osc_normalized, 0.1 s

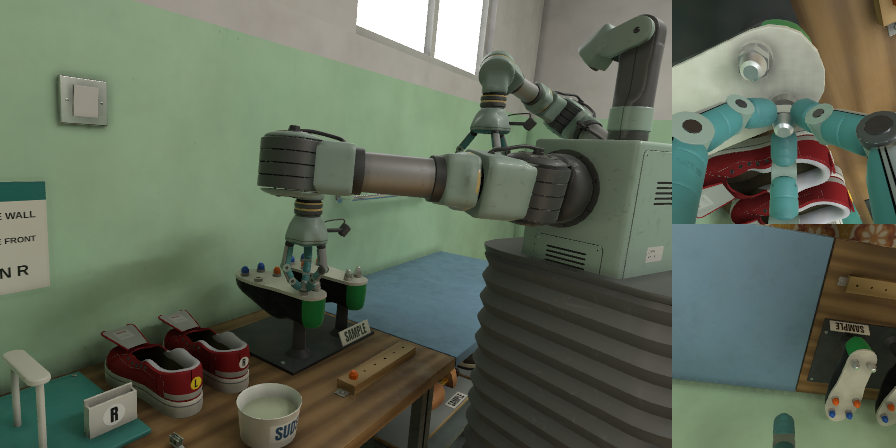R 379 -59 444, 0 0 -100, 0 100 0, 142, tips 0 -82 147, 71 41 147, -71 41 147. L 432 400 185, 1 0 -100, -90 -45 0, 12, tips 0 14 146, 12 -7 146, -12 -7 146. Base. Camera -408 834 483, 84 -51 -17, -50 -86 6

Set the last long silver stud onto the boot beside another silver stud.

[0.000, 0.000, 0.000, 0.000, 0.000, 0.000, -1.00, 0.000, 0.000, 0.000, 0.000, 0.000, 0.000, 0.000, 0.000, 0.000, 0.000, 0.000, 0.000, 0.000, 0.000, 0.000, 1.00, 0.000, 0.000, 0.000, 0.000, 0.000, 0.000, 0.000, 0.000, 0.000, 0.000, 0.000, 0.000]
